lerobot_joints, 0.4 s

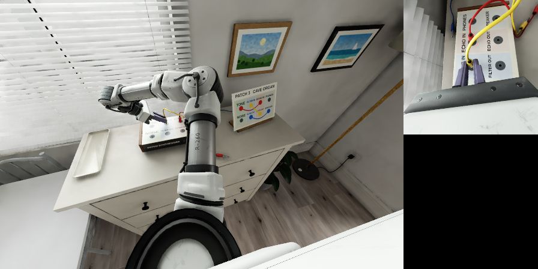R joints 24 114 -106 94 -93 110 -40, 774 32 87, 12 -70 -71, -98 -18 2, 13. Torso joints 675. Base. Head -15 47. Camera 246 -20 507, 66 -17 -73, -25 -97 0
{"j1.pos": 24.4, "j2.pos": 114.0, "j3.pos": -106.4, "j4.pos": 93.5, "j5.pos": -93.1, "j6.pos": 109.9, "j7.pos": -39.5, "grip.pos": 11, "t1.pos": 674.6, "forward.pos": 0.0, "left.pos": 0.0, "turn_left.pos": 0.0, "pan.pos": -14.7, "tilt.pos": 46.6}

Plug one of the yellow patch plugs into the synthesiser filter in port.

{"j1.pos": 24.2, "j2.pos": 112.8, "j3.pos": -107.3, "j4.pos": 93.7, "j5.pos": -93.5, "j6.pos": 108.9, "j7.pos": -38.9, "grip.pos": 0, "t1.pos": 674.0, "forward.pos": 0.0, "left.pos": -0.1, "turn_left.pos": 0.0, "pan.pos": -14.6, "tilt.pos": 46.6}
